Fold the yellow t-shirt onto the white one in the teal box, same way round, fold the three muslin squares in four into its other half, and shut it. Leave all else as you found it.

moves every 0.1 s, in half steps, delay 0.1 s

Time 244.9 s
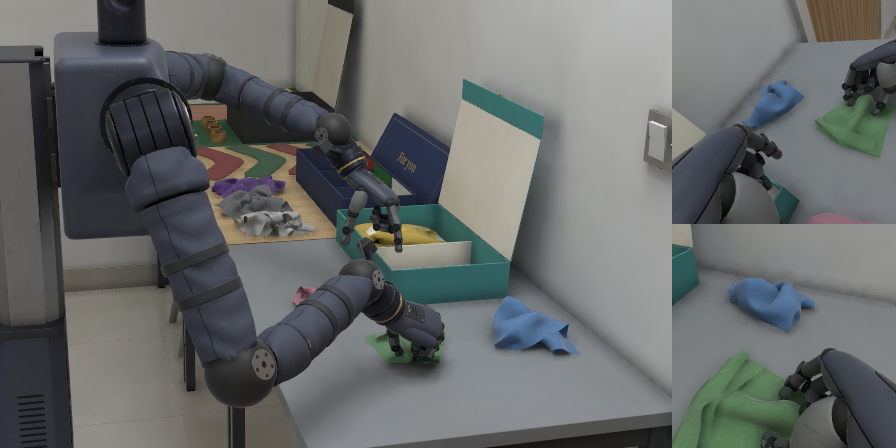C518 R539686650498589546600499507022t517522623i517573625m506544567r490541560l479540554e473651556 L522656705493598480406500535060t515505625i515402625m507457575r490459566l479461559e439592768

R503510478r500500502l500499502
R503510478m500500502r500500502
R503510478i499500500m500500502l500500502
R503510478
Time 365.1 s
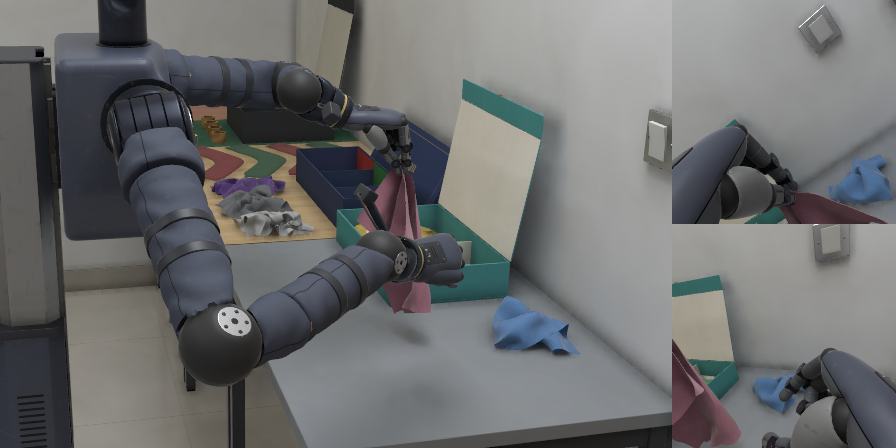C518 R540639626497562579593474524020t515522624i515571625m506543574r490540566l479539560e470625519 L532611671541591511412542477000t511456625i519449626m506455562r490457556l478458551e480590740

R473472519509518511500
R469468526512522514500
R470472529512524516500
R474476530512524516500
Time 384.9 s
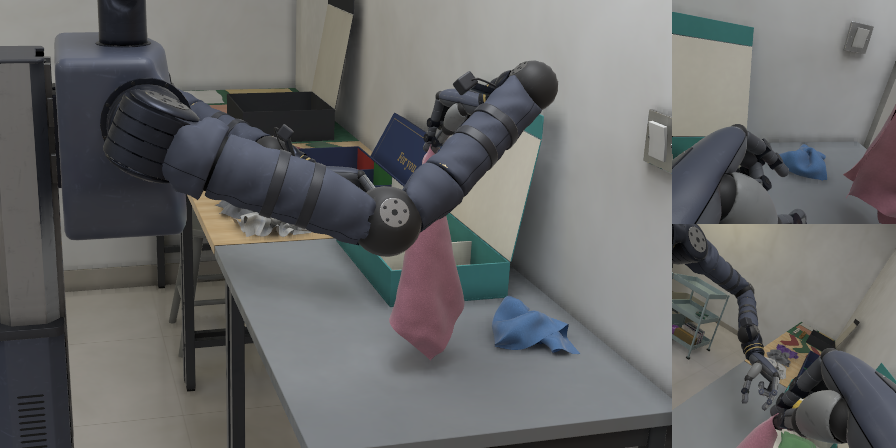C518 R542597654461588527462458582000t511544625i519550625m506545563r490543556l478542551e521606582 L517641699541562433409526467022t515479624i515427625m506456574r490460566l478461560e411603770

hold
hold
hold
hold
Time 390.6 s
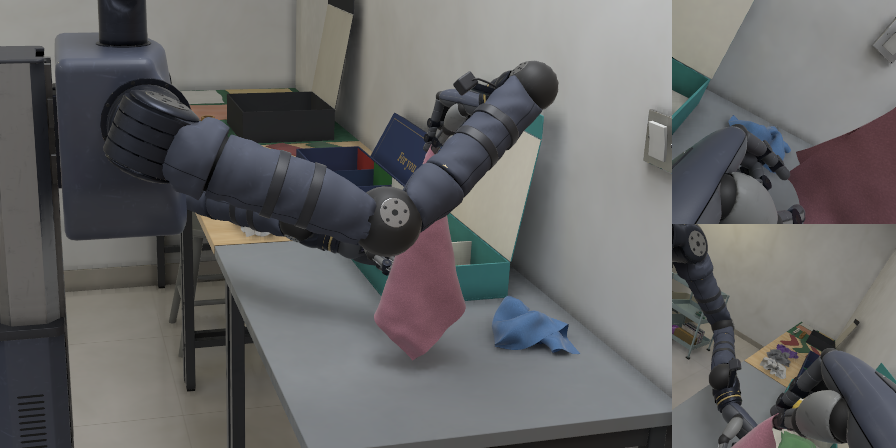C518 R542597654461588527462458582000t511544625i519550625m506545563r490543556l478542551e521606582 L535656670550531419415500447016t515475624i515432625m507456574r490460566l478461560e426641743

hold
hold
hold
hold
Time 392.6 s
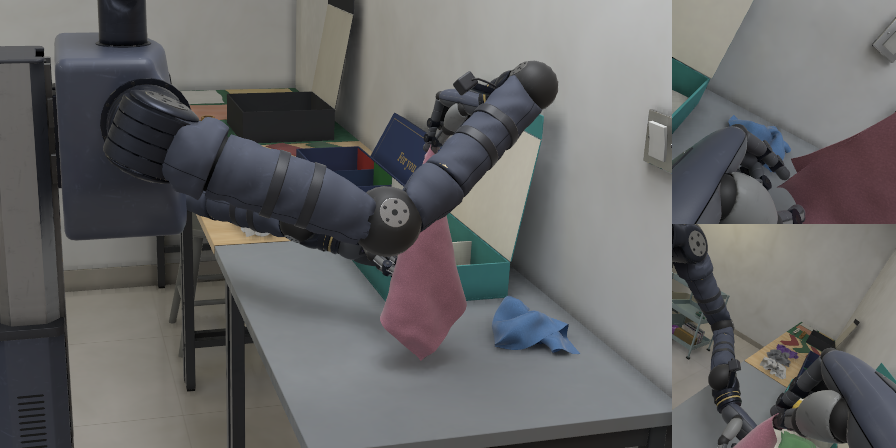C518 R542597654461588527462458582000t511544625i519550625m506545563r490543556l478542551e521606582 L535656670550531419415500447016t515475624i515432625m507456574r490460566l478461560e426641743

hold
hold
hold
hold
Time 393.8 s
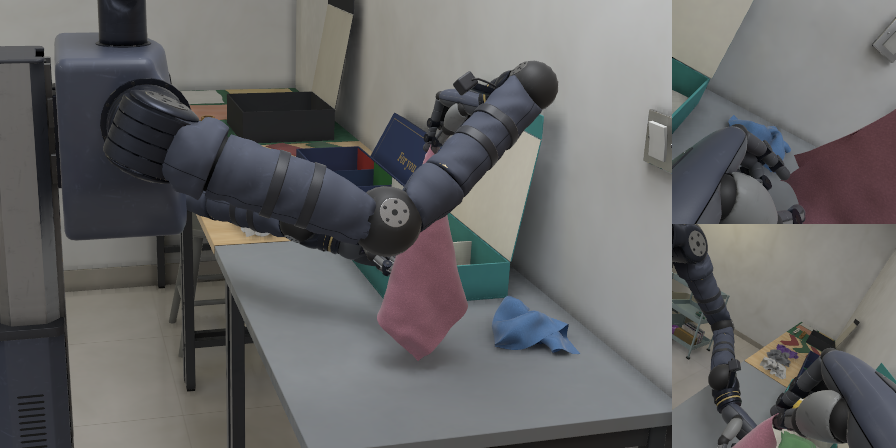C518 R542597654461588527462458582000t511544625i519550625m506545563r490543556l478542551e521606582 L535656670550531419415500447016t515475624i515432625m507456574r490460566l478461560e426641743

hold
hold
hold
hold
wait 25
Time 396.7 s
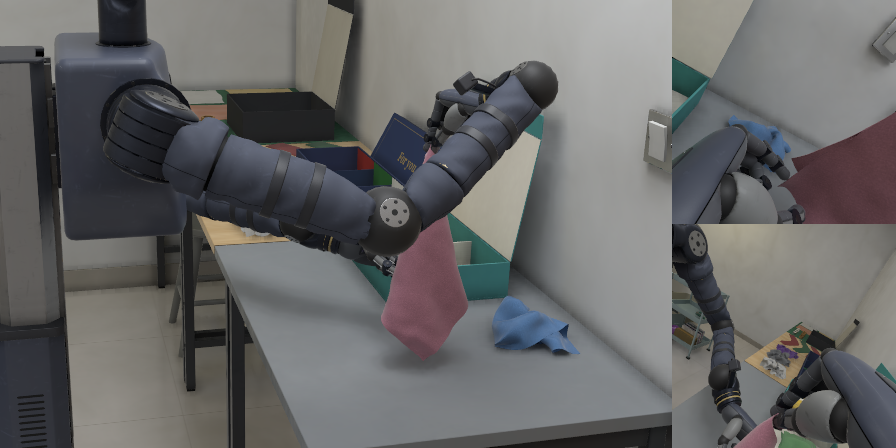C518 R542597654461588527462458582000t511544625i519550625m506545563r490543556l478542551e521606582 L535656670550531419415500447016t515475624i515432625m507456574r490460566l478461560e426641743

L503502505498506499500
L505502510499512498500
L511504512497520497500
L514506510494524498500
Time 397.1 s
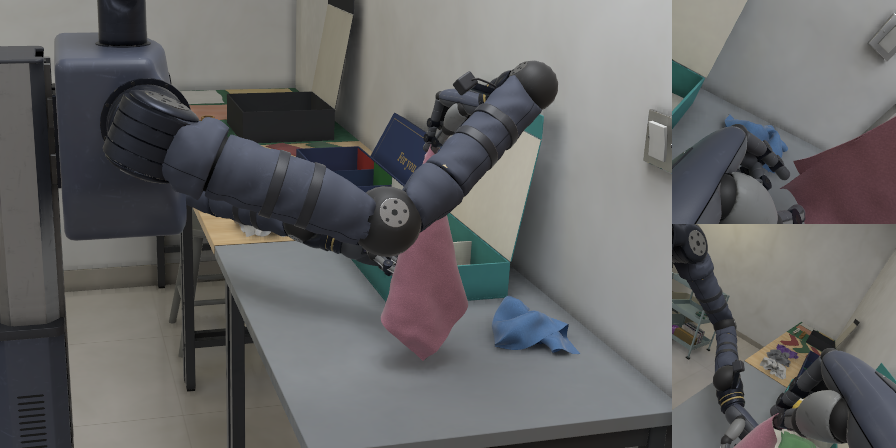C518 R542597654461588527462458582000t511544625i519550625m506545563r490543556l478542551e521606582 L536656671544529415411500455016t515475624i515432625m507456574r490460566l478461560e428638746

L517504505494522498500
L515502498498518499500
L511500491
L507500485500502500500
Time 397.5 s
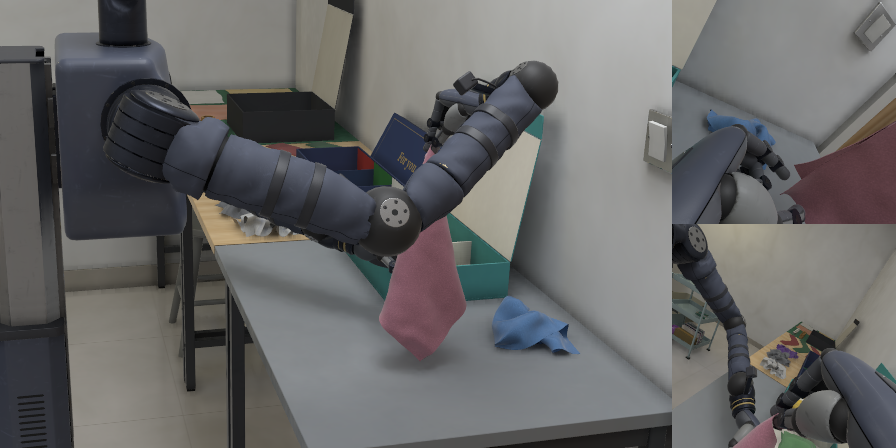C518 R542597654461588527462458582000t511544625i519550625m506545563r490543556l478542551e521606582 L539657671533526409406500466016t515475624i515432625m507456574r490460566l478461560e435633750

L503500484
L502500488
L502500492
hold
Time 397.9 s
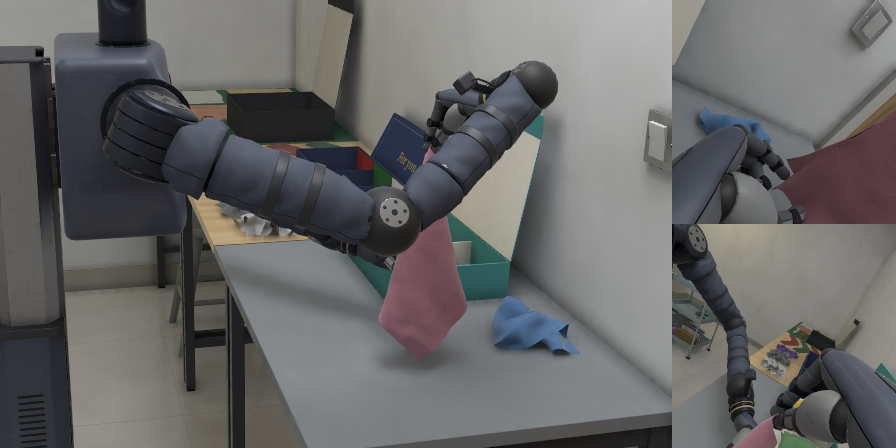C518 R542597654461588527462458582000t511544625i519550625m506545563r490543556l478542551e521606582 L540657668533526409406500466016t515475624i515432625m507456574r490460566l478461560e436634748

L500500500
hold
hold
hold
L501502496
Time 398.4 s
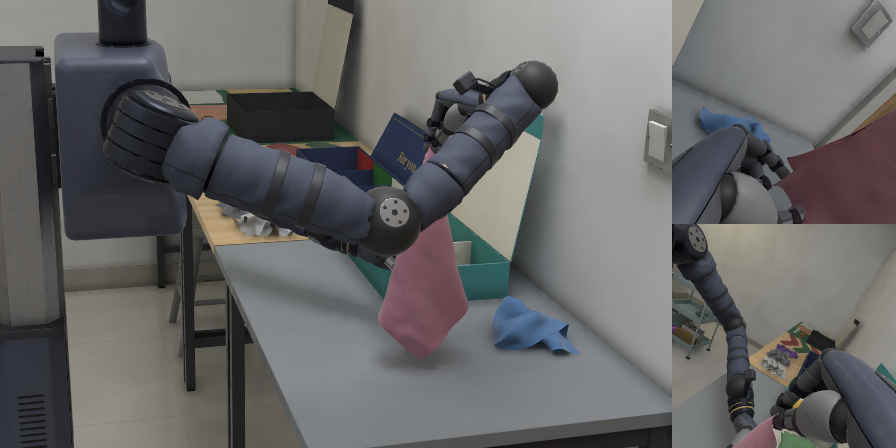C518 R542597654461588527462458582000t511544625i519550625m506545563r490543556l478542551e521606582 L540657668533526409406500466016t515475624i515432625m507456574r490460566l478461560e436634748

L504502495t500497500i500502500
L506502494t500496500i500503500
L506502494
L506500495t499497500i499503500
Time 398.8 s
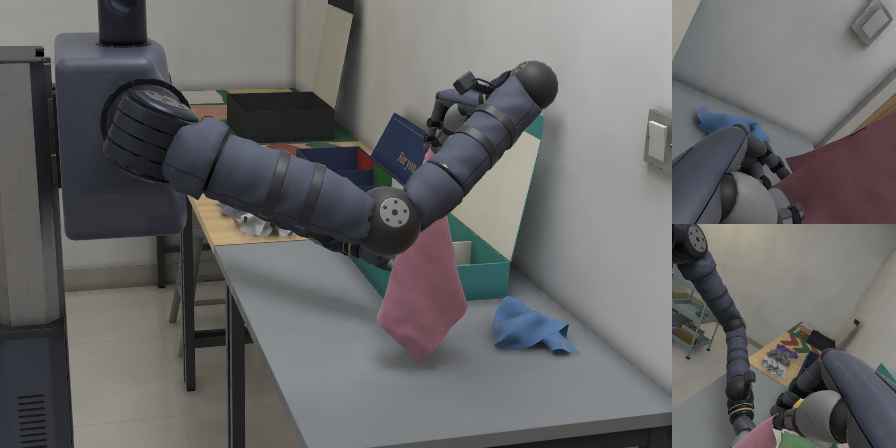C518 R542597654461588527462458582000t511544625i519550625m506545563r490543556l478542551e521606582 L541657667533526409406500466012t516472624i516434625m507456574r490460566l478461560e437635747

L504500499t500497500i500503500
L504500501i500503500
L504500501t500497500i500504500
L504498501t500497500
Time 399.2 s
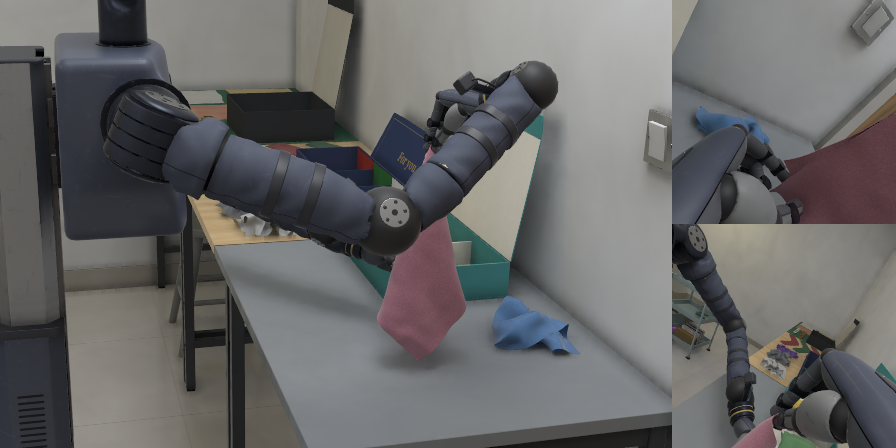C518 R542597654461588527462458582000t511544625i519550625m506545563r490543556l478542551e521606582 L542657667533526409406500466007t515469624i515438625m507456574r490460566l478461560e438635747

L504500501i500504500
L504500501t500497500i501504500
Lt500497500i501504500
Lt499497500i500504500
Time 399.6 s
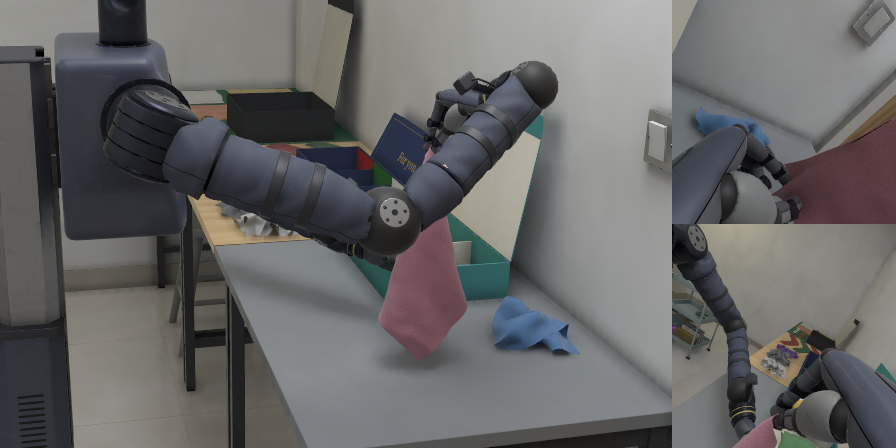C518 R542597654461588527462458582000t511544625i519550625m506545563r490543556l478542551e521606582 L543657667533526409406500466001t516465624i516443625m507456574r490460566l478461560e439634747

Lt499497500i500504500
Lt499497500i500504500
Lt500497500i500504500
Lt500497500i500504499
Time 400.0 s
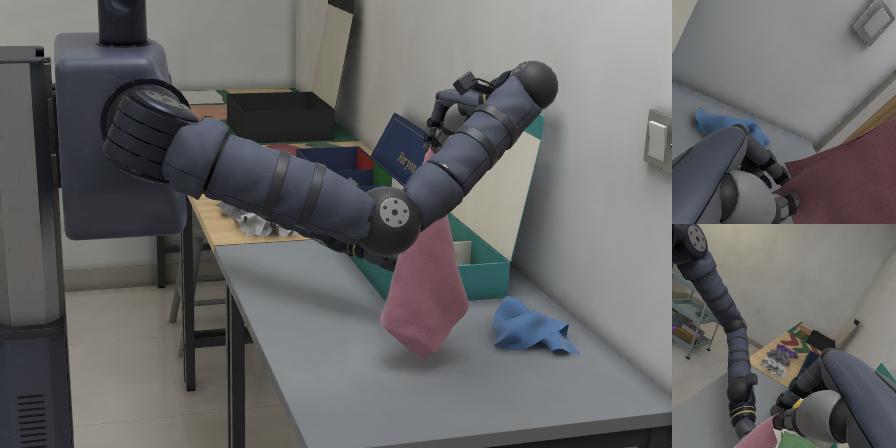C518 R542597654461588527462458582000t511544625i519550625m506545563r490543556l478542551e521606582 L543657667533526409406500466000t515462624i516447626m507456574r490460566l478461560e439634747

Lt501496500i501505499
Lt501495500i501505499
Lt500494500
Lt500492499i501506498
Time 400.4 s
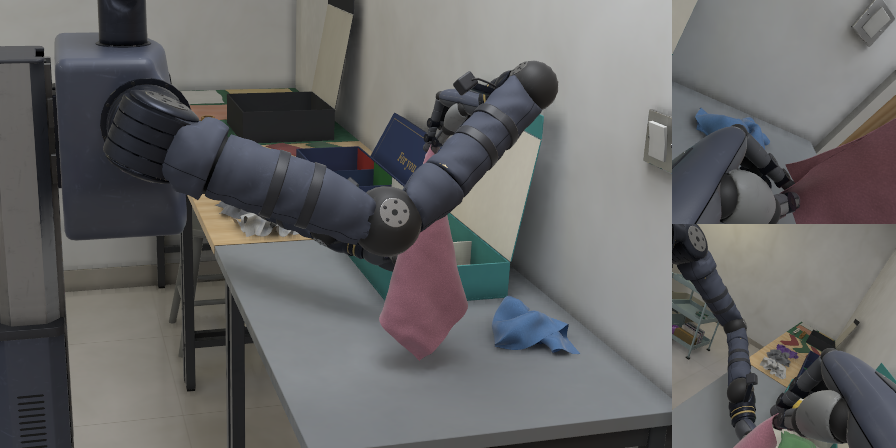C518 R542597654461588527462458582000t511544625i519550625m506545563r490543556l478542551e521606582 L543657667533526409406500466000t515461626i517447626m507456574r490460566l478461560e439634747

Lt501493498
Lt502488495i502513495m500500497r500500498l501499498
Lt502483493i503518493r500500497
Li503518493m500500497r500500497l501500497
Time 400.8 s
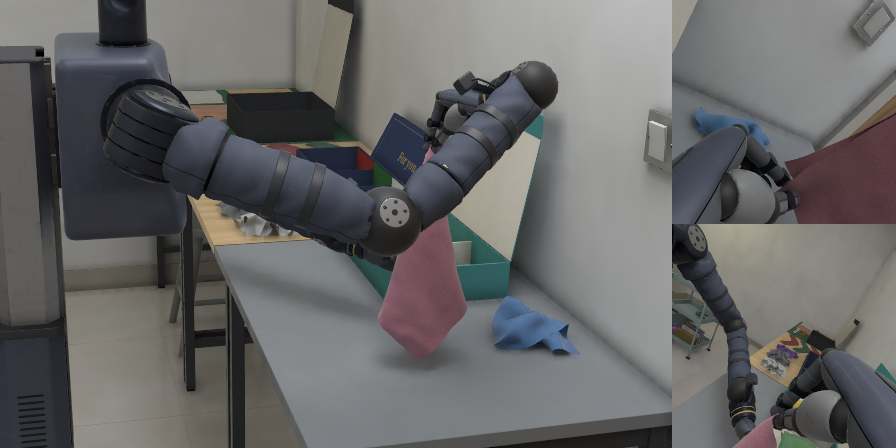C518 R542597654461588527462458582000t511544625i519550625m506545563r490543556l478542551e521606582 L543657667533526409406500466000t515461625i517447626m507456572r490460564l479460558e439634747

Lm500500497r500500497l501500498
Lm500500497r500500497l500500498
Lm500500497r500500497l500500498
Lm500500497r500500497l500500498
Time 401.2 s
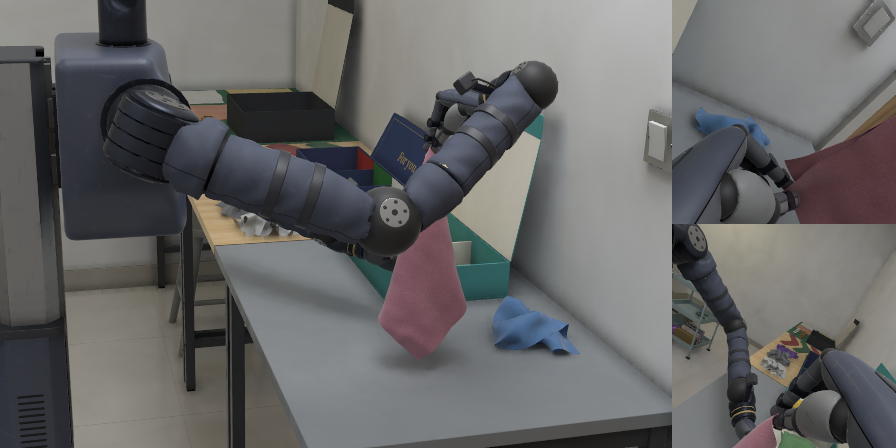C518 R542597654461588527462458582000t511544625i519550625m506545563r490543556l478542551e521606582 L543657667533526409406500466000t515461625i517448626m507456568r490460561l479460555e439634747

Lm500500497l500499498
Lm500500497r500499497l500499498
Lm500500497l500499498
Ll500499498
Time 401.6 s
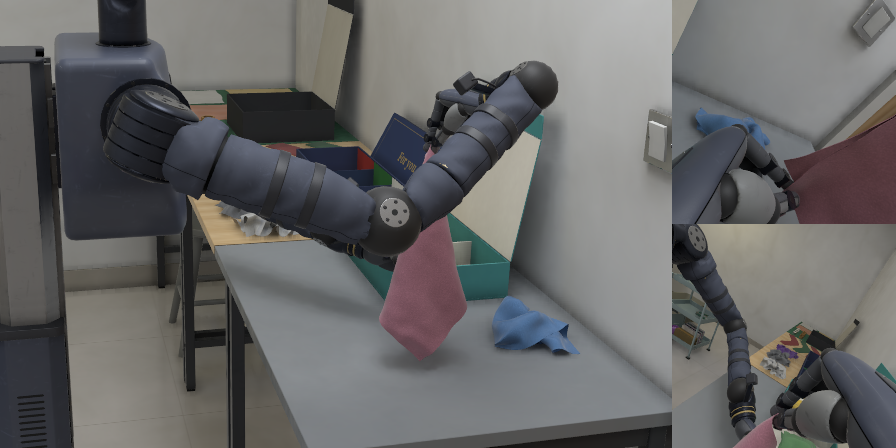C518 R542597654461588527462458582000t511544625i519550625m506545563r490543556l478542551e521606582 L543657667533526409406500466000t515461625i517448626m507456564r490459557l478459552e439634747

Lm500499498r500499499
Ll500499499
Lr499499499
Lr499499499
hold
hold
Lr500499500
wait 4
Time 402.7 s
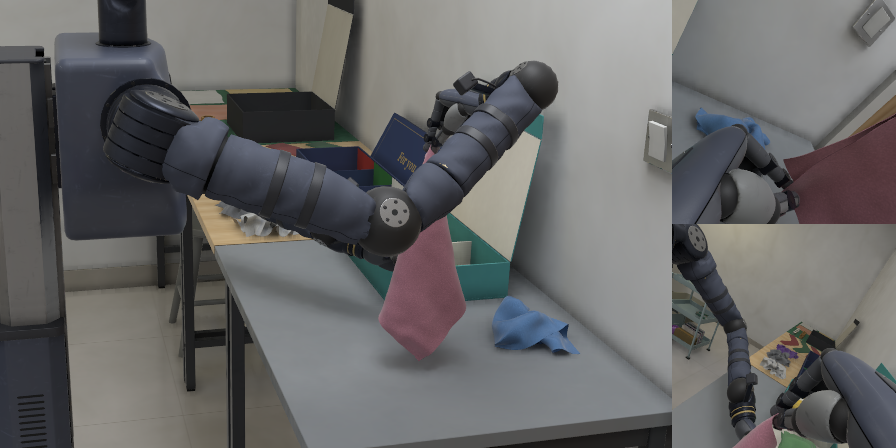C518 R542597654461588527462458582000t511544625i519550625m506545563r490543556l478542551e521606582 L543657667533526409406500466000t515461625i517448626m507455562r490457556l478458551e439634747

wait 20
R501500498500506500500 L498496506504502499500
R501500496500512500500 L498490514508502500500
R502498494499520502500 L496482520512500502500
R502498494499524502500 L496478522515502500500
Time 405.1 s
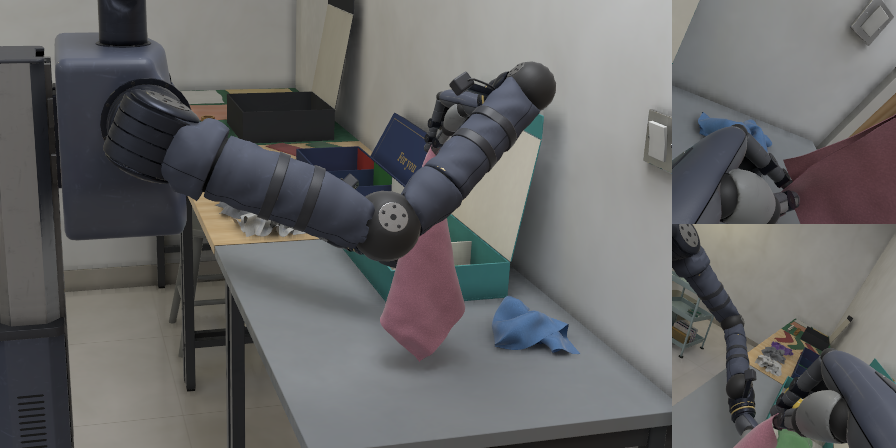C518 R542597654463588530469458585000t511544625i519550625m506545563r490543556l478542551e520608579 L542656670532531411406501467000t515461625i517448626m507455562r490457556l478458551e440630750

R503498490499526502500 L494476525516502501500
R505498491501528502500 L494474525518502501500
R505498489501528502500e489514459 L495474524518502501500
R505500489499528502500 L497474522518502501500
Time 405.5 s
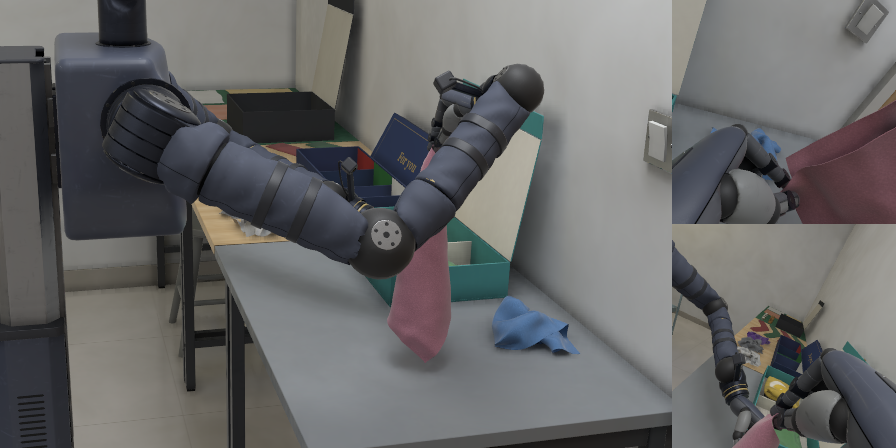C518 R544597652468587537488457590000t511543625i519550625m506545563r490543556l478542551e518612571 L541651675531542415405505468000t515461625i517448626m507455562r490457556l478458551e442618758

R505500489499526502500 L498474520516502503500
R505500489499526502500 L496474520516502503500
R505500489499528502500 L496474520518502501500e513438521
R505500489499528502500 L497474518518502501500e514438517
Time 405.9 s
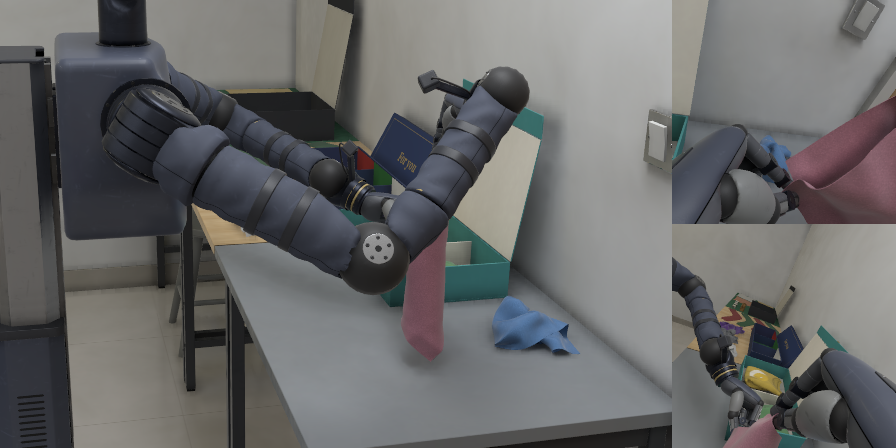C518 R545597650475587542506458591000t511543625i519550625m506545563r490543556l478542551e515615564 L540646679529553421405507470000t515461625i517448626m507455562r490457556l478458551e445606762

R507500485498526501500 L499472518518500501500e512440514
R508502486498526501500 L499472518518500501500e509446511
R509502484498528501500 L499472518521502500500
R511502485498528501500 L497472516520502502500
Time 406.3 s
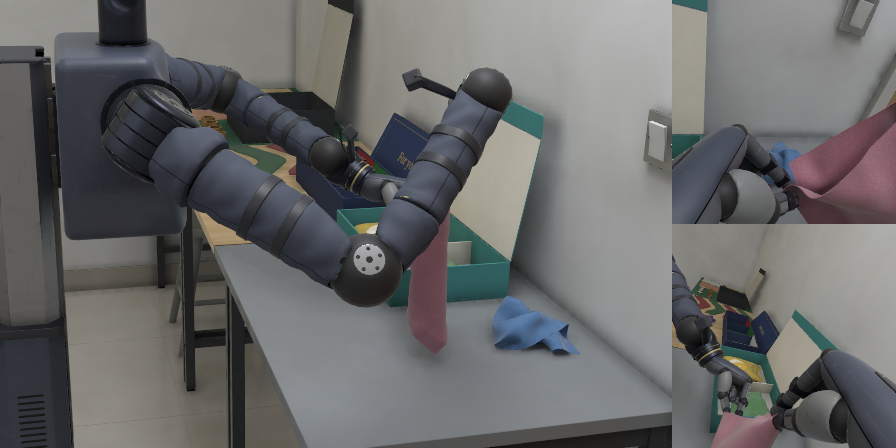C518 R547597647483588545525460588000t511543625i519550625m506545563r490543556l478542551e512616558 L540641684529564429405511472000t515461625i517448626m507455562r490457556l478458551e446594765

R511502485498526501500 L500470515518500501500
R510504482498526501500 L500468513518500501500
R510504482498528501500 L502470509518502501500
R512504483498528501500 L502470507519502499500
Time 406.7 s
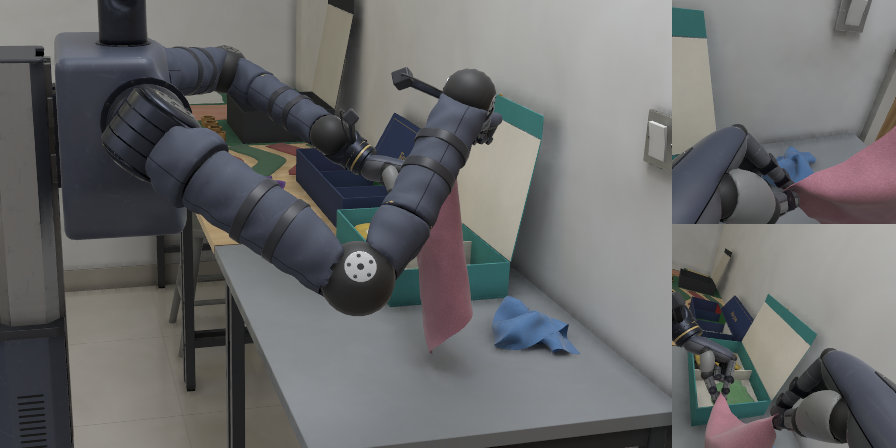C518 R550598644491588546543462582000t511543625i519550625m506545563r490543556l478542551e510617552 L540634687528573438405514474000t515461625i517447626m507455562r490457556l478458551e448585766

R513506483499526502500 L503468503521500500500
R513508483499526502500 L506466502523500501500
R514510481498528501500 L509466498525500501500e525450487
R515514479498528501500 L509464498525500499500
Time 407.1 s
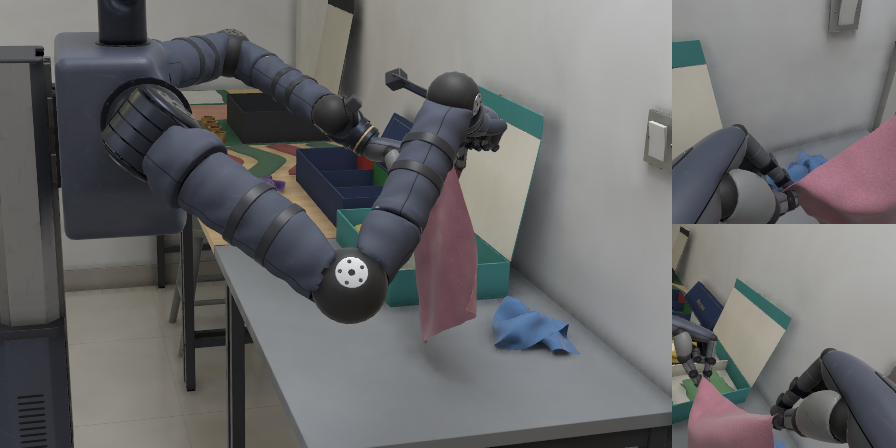C518 R553600640499589546559463572000t511543625i519550625m506545563r490543556l478542551e508617548 L541628688528582451404518476000t515461625i517447626m507455562r490457556l478458551e451576765

R514518481499526504500 L509462498525500499500
R514520481499526504500 L509464498525500499500
R514520481499528502500 L509466498527500500500
R513522483499528502500 L511468499527500500500
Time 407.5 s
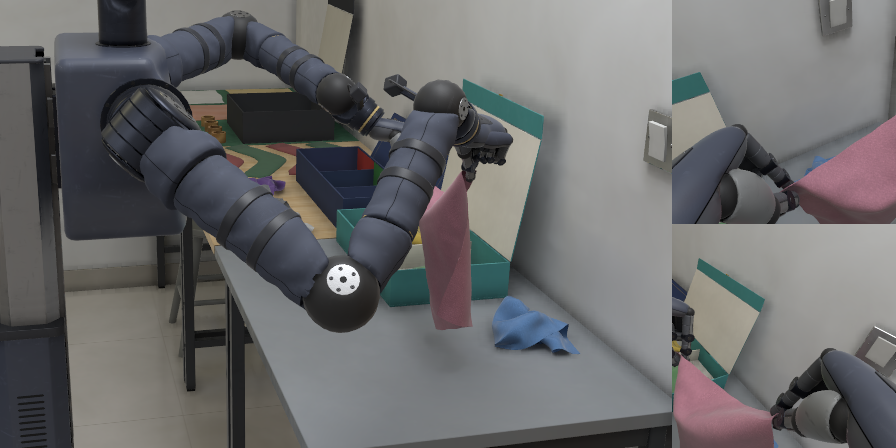C518 R557604636506589545573465559000t511543625i519550625m506545563r490543556l478542551e505619545 L543621688528590467405523480000t515461625i517447626m507455562r490457556l478458551e456567761

R515522484498528501500 L511470497525500499500
R515524486497526503500 L510472495524498497500e524464476
R514524488499526504500 L511476493522498496500e525466474
R512524489499526504500 L511478493522498496500
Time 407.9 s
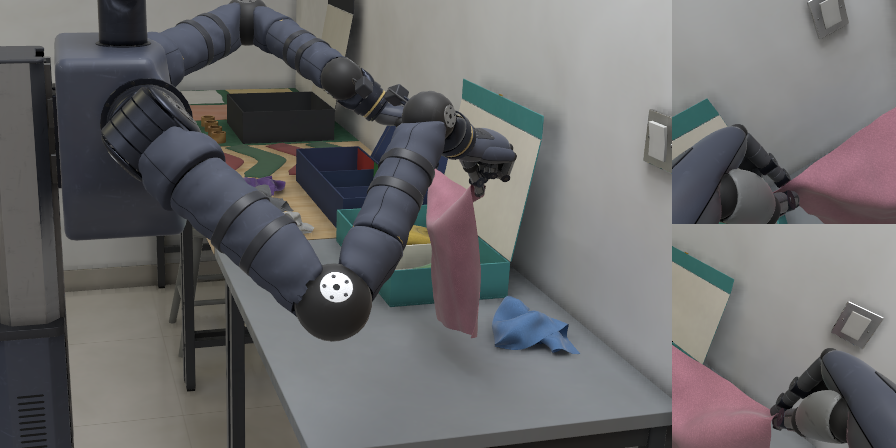C518 R560609633513590542584467544000t511543625i519550625m506545563r490543556l478542551e503621544 L546615688530594484405527484000t515461625i517447626m507455562r490457556l478458551e461560756

R511522491498522501500 L509482492520498498500
R508516494498516501500 L506486494513498498500
L503494497507498498500
L502498501
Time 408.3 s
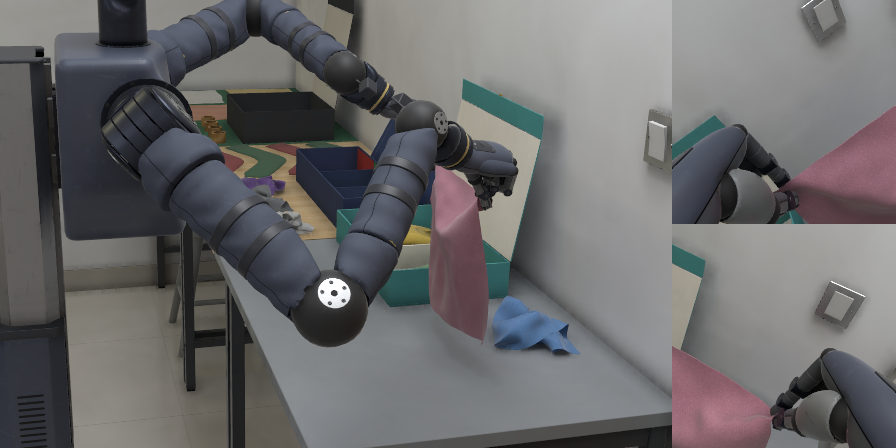C518 R562612631516590539589469534000t511543625i519550625m506545563r490543556l478542551e502623545 L547612687532595494406531486000t515461625i517447626m507455562r490457556l478458551e464556753

hold
hold
hold
hold
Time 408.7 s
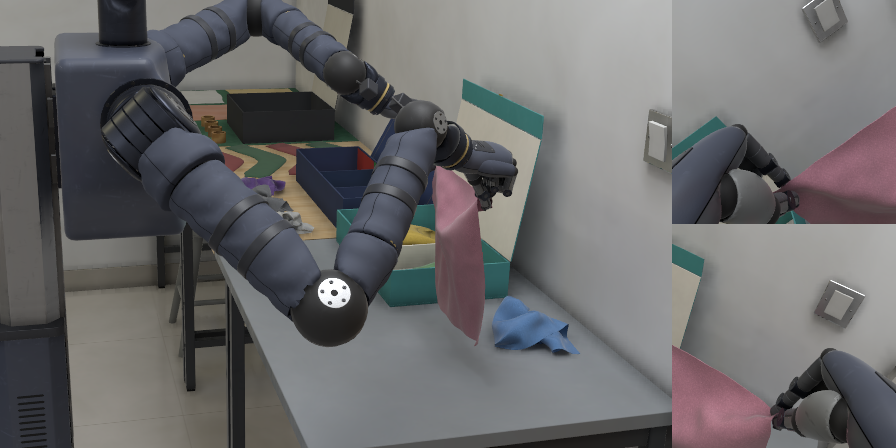C518 R562612631516591539589469534000t511543625i519550625m506545563r490543556l478542551e502623545 L547612687532595495406531486000t515461625i517447626m507455562r490457556l478458551e464556753

R500500500500502500500
hold
R500500500500500500500
hold
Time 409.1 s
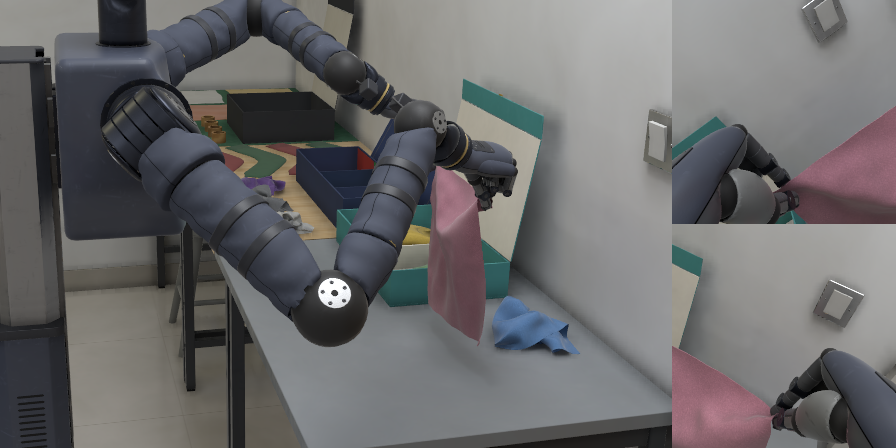C518 R562612631517590539589469534000t511543625i519550625m506545563r490543556l478542551e502623545 L547612687532595494406531486000t515461625i517447626m507455562r490457556l478458551e464556753

hold
hold
hold
hold
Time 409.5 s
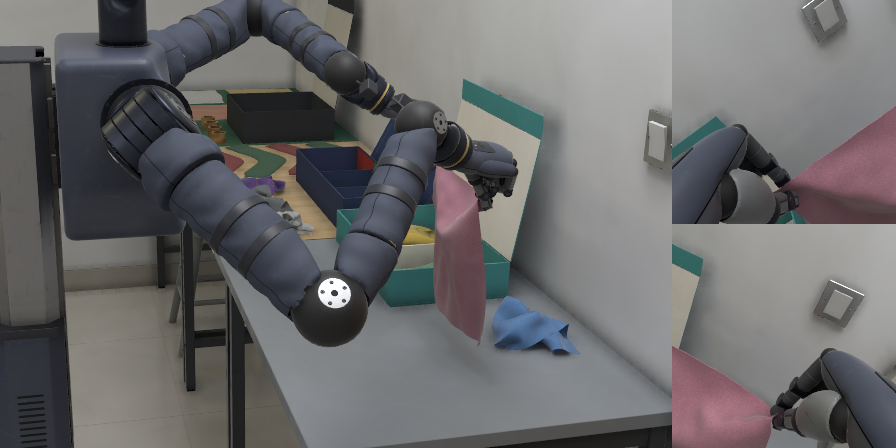C518 R562612631517590539589469534000t511543625i519550625m506545563r490543556l478542551e502623545 L547612687532595494406531486000t515461625i517447626m507455562r490457556l478458551e464556753

hold
hold
hold
hold
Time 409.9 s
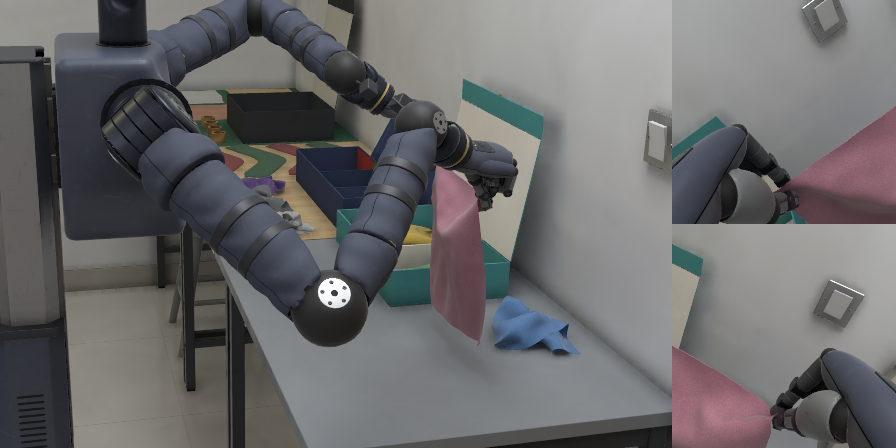C518 R562612631517590539589469534000t511543625i519550625m506545563r490543556l478542551e502623545 L547612687532595494406531486000t515461625i517447626m507455562r490457556l478458551e464556753

hold
hold
hold
hold
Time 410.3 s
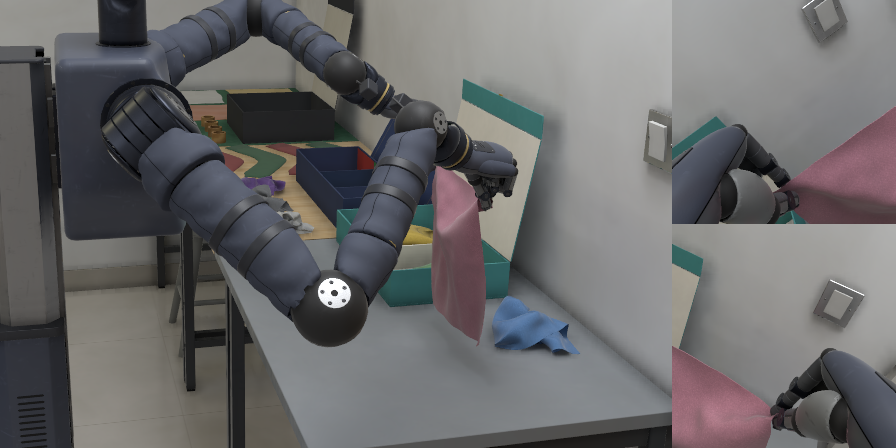C518 R562612631517590539589469534000t511543625i519550625m506545563r490543556l478542551e502623545 L547612687532595494406531486000t515461625i517447626m507455562r490457556l478458551e464556753

hold
R506510502 L506508502499500502500
R511520503498502501500 L511520503
R516532503495502503500 L515532505499498504500
R516536503493504504500 L515538507498498506500
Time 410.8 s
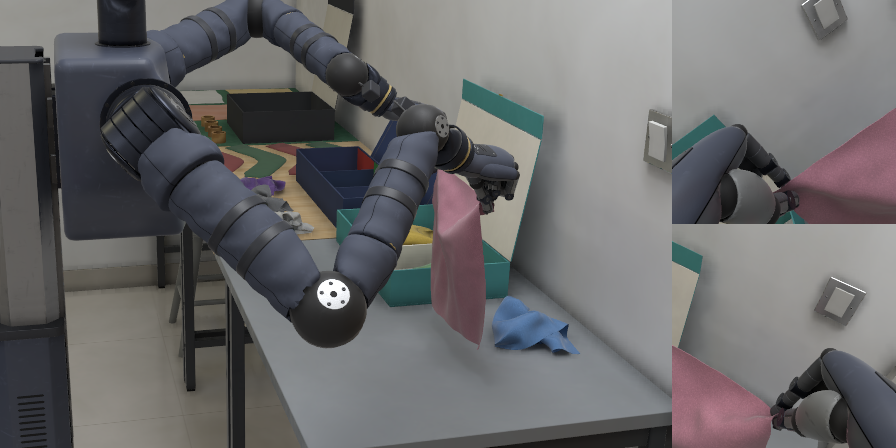C518 R564615631516591538589470533000t511543625i519550625m506545563r490543556l478542551e502624546 L549615688531595494406530486000t515461625i517447626m507455562r490457556l478458551e466559752

R512538502493504504500 L511538505498498506500e512512493
R506534500493504502500 L503536503499498504500
R494530498495502503500 L494528500499498504500
R483526495497502503500 L485526495
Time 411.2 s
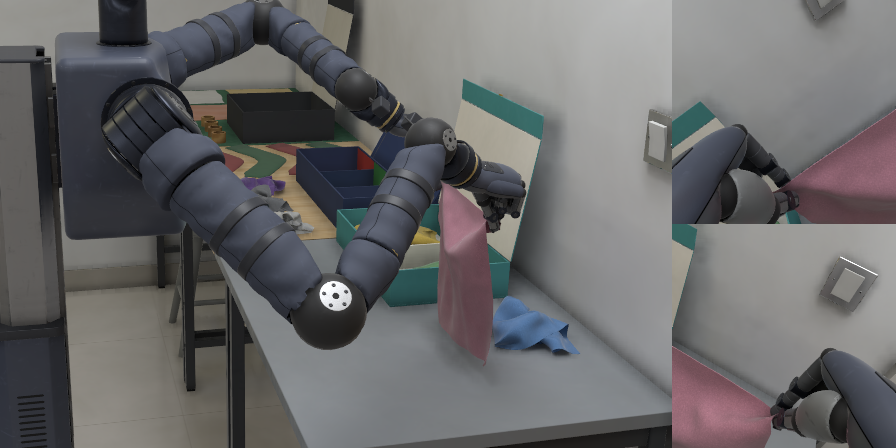C518 R566623631515593533591474533000t511543625i519550625m506545563r490543556l478542551e501625547 L550623689527596493405526484000t515461625i517447626m507455562r490457556l478458551e468562751

R471522491499500504500 L471522491499500504500
R461520490499500504500 L461520490
R459520490499500504500 L459520490501500504500
R461522490499500504500 L461522490501500504500e496504505
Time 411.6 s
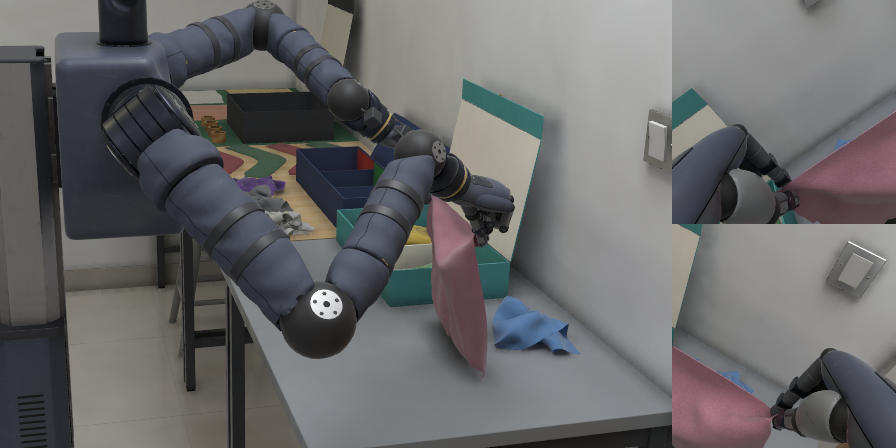C518 R559628630512594532592477533000t511544625i519550625m506545563r490543556l478542551e497628543 L544628687525597493404523483000t515461625i517447626m507455562r490457556l478458551e467564753

R466524490499500504500 L465524491499500504500e497502503
R467524490499500504500 L467524492499500504500
R469524493499500504500 L469524491499500504500
R469524493499500504500 L469526491501500504500
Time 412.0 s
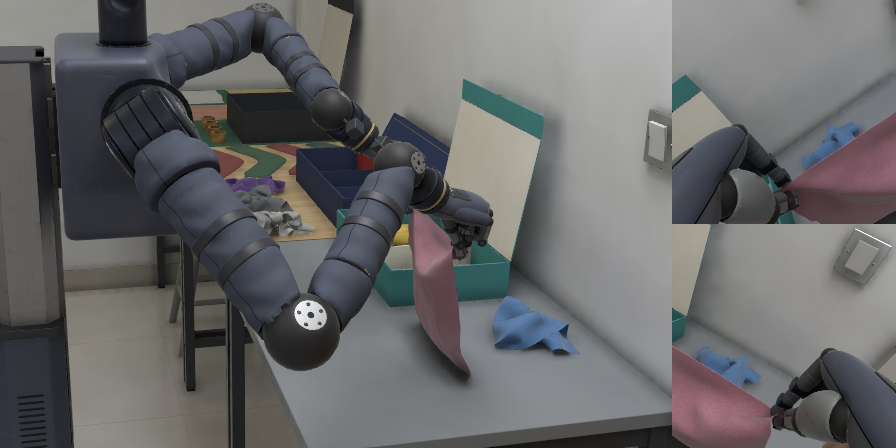C518 R552633628510594531592479533000t511544625i519550625m506545563r490543556l478542551e492630539 L536633685522597493404521483000t515461625i517447626m507455562r490457556l478458551e467566753

R469526493498500506500 L469526493501500504500
R469526493 L469526491499500504500
R469526491497500503500 L469526493498500506500
R469526491496500505500 L469528493
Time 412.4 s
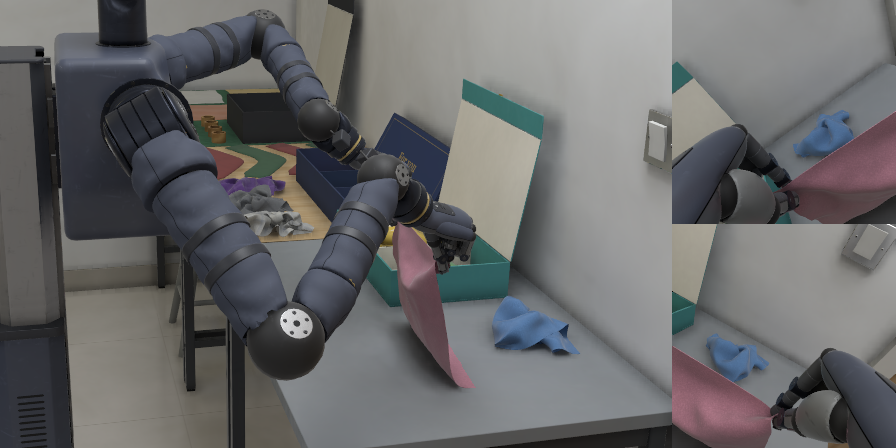C518 R545639626507595530593482533000t511544625i519550625m506545563r490543556l478542551e487631536 L530638683519598492403518483000t515461625i517447626m507455562r490457556l478458551e467569754

R471528493498500506500 L471526493498500506500
R471528493498500506500 L471528491500500506500e504512499
R471528493498500506500 L471528491500500506500e508508494
R471528491498500506500 L471528491498500506500
